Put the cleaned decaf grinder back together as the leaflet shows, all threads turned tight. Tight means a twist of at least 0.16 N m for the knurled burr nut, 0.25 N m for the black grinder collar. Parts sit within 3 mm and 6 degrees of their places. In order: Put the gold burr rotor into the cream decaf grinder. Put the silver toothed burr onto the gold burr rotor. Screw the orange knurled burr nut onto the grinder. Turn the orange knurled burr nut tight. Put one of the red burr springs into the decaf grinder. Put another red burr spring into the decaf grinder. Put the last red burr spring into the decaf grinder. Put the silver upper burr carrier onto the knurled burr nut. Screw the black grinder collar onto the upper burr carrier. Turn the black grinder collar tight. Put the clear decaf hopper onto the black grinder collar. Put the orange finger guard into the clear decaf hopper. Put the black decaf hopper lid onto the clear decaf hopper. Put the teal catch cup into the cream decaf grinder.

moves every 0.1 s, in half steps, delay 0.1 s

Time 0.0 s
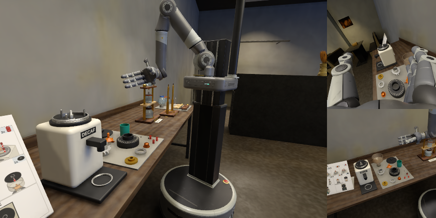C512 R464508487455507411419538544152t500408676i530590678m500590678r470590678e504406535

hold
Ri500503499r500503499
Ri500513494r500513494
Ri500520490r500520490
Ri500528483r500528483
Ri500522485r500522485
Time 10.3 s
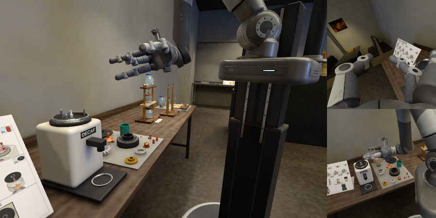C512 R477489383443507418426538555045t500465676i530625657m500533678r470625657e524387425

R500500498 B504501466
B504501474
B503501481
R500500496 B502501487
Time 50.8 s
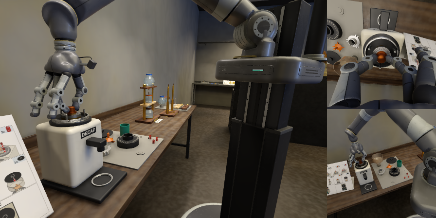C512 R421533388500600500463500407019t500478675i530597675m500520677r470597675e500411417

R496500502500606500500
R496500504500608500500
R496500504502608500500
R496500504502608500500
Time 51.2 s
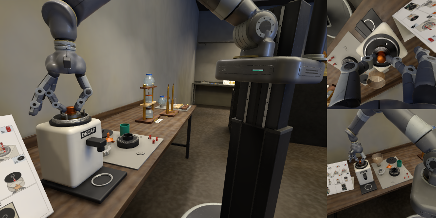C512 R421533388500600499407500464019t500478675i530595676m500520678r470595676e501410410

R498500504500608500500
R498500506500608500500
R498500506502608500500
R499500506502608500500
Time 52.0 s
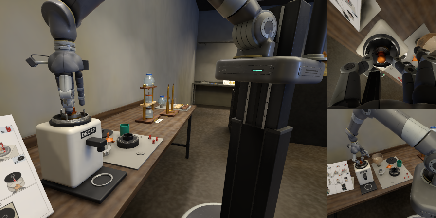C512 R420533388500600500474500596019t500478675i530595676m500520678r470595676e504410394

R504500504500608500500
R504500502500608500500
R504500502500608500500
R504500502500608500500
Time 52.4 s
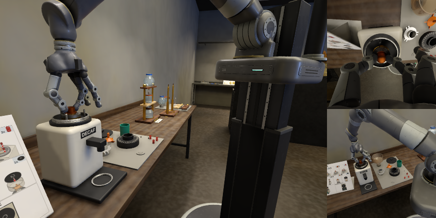C512 R420533389500600500554500584019t500478675i530595676m500520678r470595676e505413385

R504500500500608500500
R502500500500608500500e507518468
R502500500500600500500
R502500498500586500500
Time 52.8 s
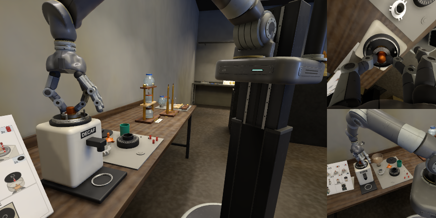C512 R421533389500600500598500518019t500478675i530595676m500520678r470595676e507417377

R502500498500558500500
R500500498500524500500
hold
hold
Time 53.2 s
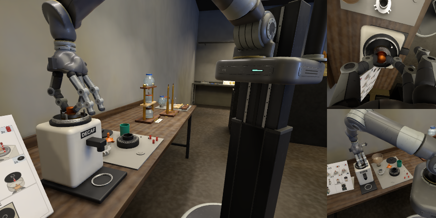C512 R421533389501600500598500483019t500478675i530595676m500520678r470595676e508420373

Rt500517494m500475490
Rt500505499m500492498
Rt500499500m500501500
Rt500498500m500502500
Rt500497499m500503499
Rt500496500m500504500
Rm500503500
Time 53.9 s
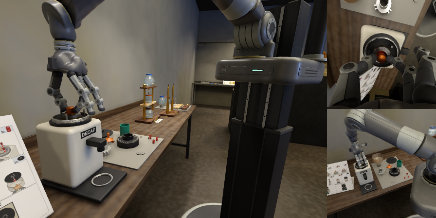C512 R421533388500600500599500483025t500475676i530595676m500523678r470595676e508420373

Rt500498500i500505497r500505497
R500500502500492500500t500498500i500517491m500502500r500517491
R500500502500464500500i500520488r500520488
R500500502500434500500i500516490r500516490
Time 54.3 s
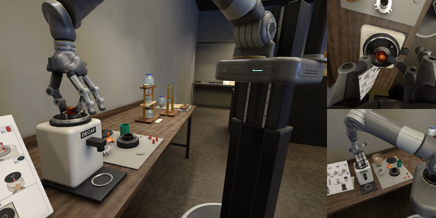C512 R421533388500600500599500486031t500472676i530601673m500526678r470601673e508419373

R500498502500412500500i500514490r500514490
R500498502500398500500i500510492r500510492
R500500500498392500500i500507494r500507494
R500500500500392500500
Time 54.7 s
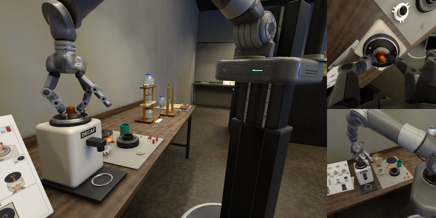C512 R421533389500600500588500547033t500471676i530621660m500527678r470621660e507416379

R498498502500392502500i500502498r500502498
R500498500500392500500
R500500500500392500500
R498500500500392500500
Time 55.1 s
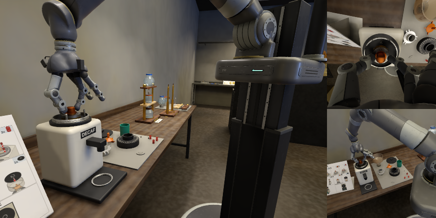C512 R421533389500600500524500597033t500471676i530624657m500527678r470624657e505412387

R500500500500392500500
R500500500500394498500e490494543
R500500500500394498500
R498500500498392500500
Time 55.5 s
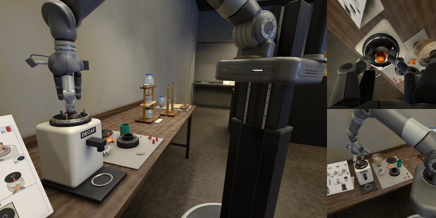C512 R420533389500600501444500583033t500471676i530624657m500527678r470624657e503410396

R500500498498392500500
R500498500500392500500
R500498500500394500500
R500500500500394500500
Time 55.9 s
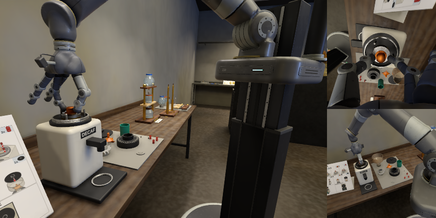C512 R420533389500600500401500514033t500471676i530624657m500527678r470624657e502410404

R500500500500392500500
R500500498500392500500
R502500498500392500500
R502500500500392500500
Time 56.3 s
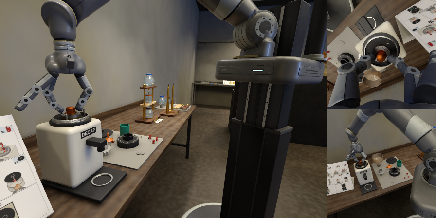C512 R420533388500600500423500437033t500471676i530624657m500527678r470624657e501410411

R502500500500392500500
R502500500500394500500
R500502500500394500500
R500502500500396500500
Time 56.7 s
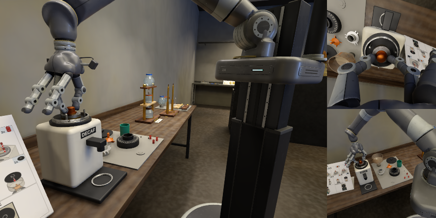C512 R421533388500600500495500400033t500471676i530624657m500527678r470624657e500411417

R500500500500398500500
R502498500500398500500
R502500500502396500500e495512532
R502502502502398500500e490526549
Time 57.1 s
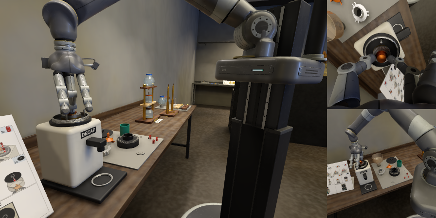C512 R421533388500600500568500427033t500471676i530624657m500527678r470624657e499413423

R500500502500408500500e491530553
R500500502498420500500
R500500500500450500500
R500500498500482500500
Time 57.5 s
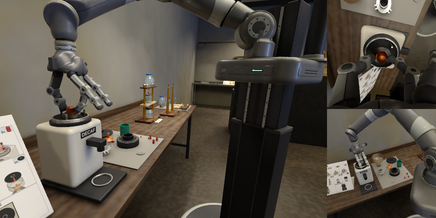C512 R421533389500600500599500489033t500471676i530624657m500527678r470624657e497418433

hold
hold
hold
hold
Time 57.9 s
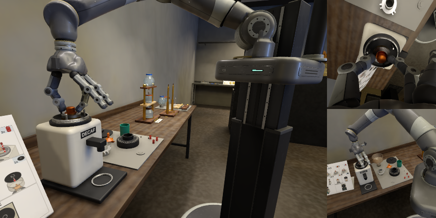C512 R421533389500600500600500497033t500471676i530624657m500527678r470624657e497419433

Rt500506500m500494500
Rt500501500m500498500
Rt500508498i500496503m500488497r500496503
Rt500505500i500501500m500496500r500501500
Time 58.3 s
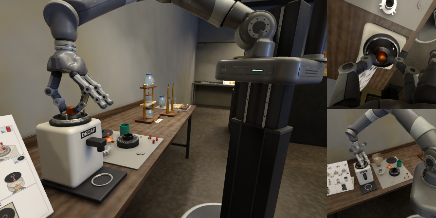C512 R421533389500600500600500497027t500474676i530624657m500524678r470624657e497419433

Rm500501501
Rt500504499i500501500m500492498r500501500
Rt500512495i500493506m500478491r500493506
Rt500520491m500466483
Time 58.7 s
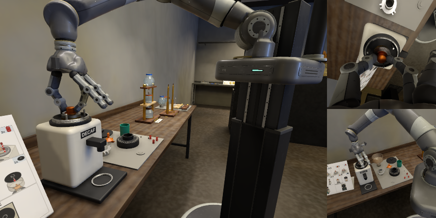C512 R421533389500600500600500497023t500476676i530625657m500522678r470625657e497418433

R500500500500514500500t500521491i500490508r500490508
R500500498500546500500t500522491i500494505m500466484r500494505
R500500498500576500500i500496503r500496503
R500500498500594500500i500498501r500498502e508474454
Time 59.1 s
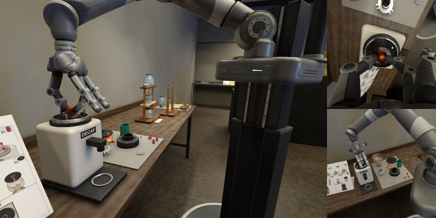C512 R421533389500600500598500481020t500477675i530611668m500520677r470611668e497418432

R498500498500602500500i500498501
R498500498502604500500
R498500498500604500500i500496503r500497502
R496500498500604502500i500494503r500495503
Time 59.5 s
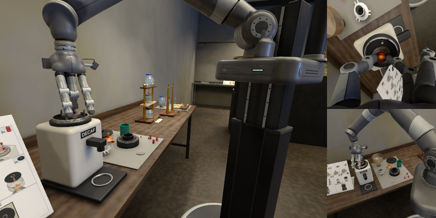C512 R421533389501600500559499419019t500477675i530609670m500520677r470609670e498414424

R496500500502602502500i500496502
R496500500502604500500i500501499
R496500500500608500500m500466483r500498501
R496500502500608500500
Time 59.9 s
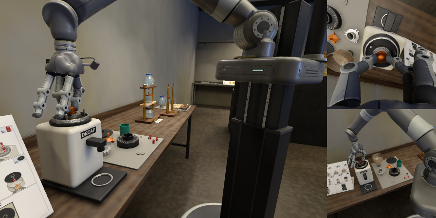C512 R421533388500600500483500402019t500477675i530600675m500520677r470604672e500412417

R496500502502608500500r500498501
R496500502502608500500
R496500502500608500500r500498501
R496500504500608500500
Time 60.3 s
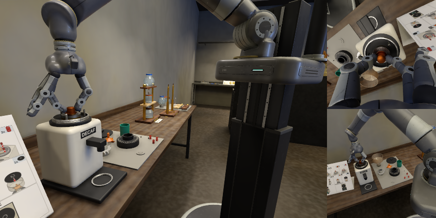C512 R421533388500600500415500447019t500477675i530603673m500520677r470602673e501410410

R496500504502608500500
R498500504502608500500r500498501
R498500504500608500500
R499500506500608500500
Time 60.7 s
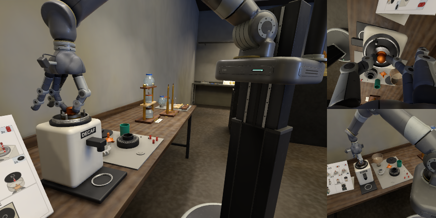C512 R420533388500600500404500527019t500477675i530603673m500520677r470601674e502410403

R499500506500608500500
R500500504500610498500
R502500504500610498500
R502500504500608500500
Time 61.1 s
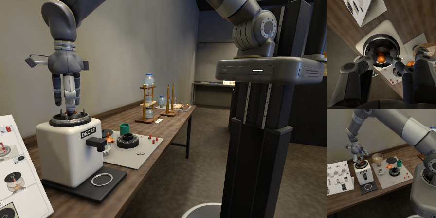C512 R420533388500600500455500589019t500477675i530603673m500520677r470600675e504411395

R502500504500608500500e507506470
R502500502500608500500r500498500
R502500502500608500500
R502500500500608500500r500498501
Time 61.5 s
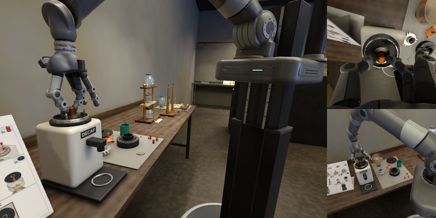C512 R420533389500600500536500593019t500477675i530603673m500520677r470599675e505412387

R502502500500608500500m500467484r500497501
R502500500500608500500
R502500500500606500500
R502500498500598500500
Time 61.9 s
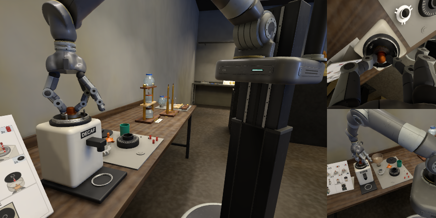C512 R421533389500600500593500536019t500477675i530603673m500520677r470595676e507416378

R500500498500584500500
R500500498500548500500
R500500498500516502500
hold
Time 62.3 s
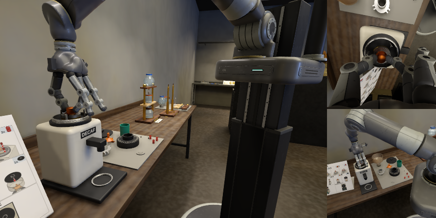C512 R421533389501600500597499477019t500477675i530603673m500520677r470594676e508420372

hold
R500500500500498500500t500517494i500504498m500474489
Rt500506498i500501499m500491497
Rt500499500i500499500m500501500
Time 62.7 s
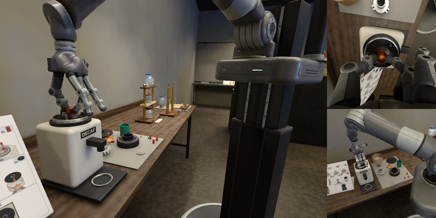C512 R421533389500600500597500476019t500477675i530604673m500520677r470594676e508420372

Rt500498500i500499501m500502500
Rt500497500i500496502m500503500
Rt500497500m500503500
Rt500497500i500501500m500503500r500504498
